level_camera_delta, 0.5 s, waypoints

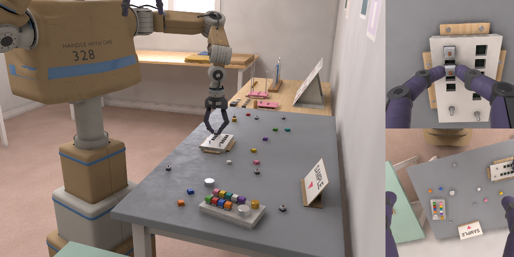R -143 22 1075, 0 100 0, 60 0 80, 126, tips 0 -74 146, 0 74 147. L 91 493 1332, 0 100 1, 94 0 -34, 10, tips 0 14 146, 0 -13 146. Base. Camera 1378, 0 34 94, 100 1 0

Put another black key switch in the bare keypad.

R500500500 L500511499500500500490t500497498i500504499
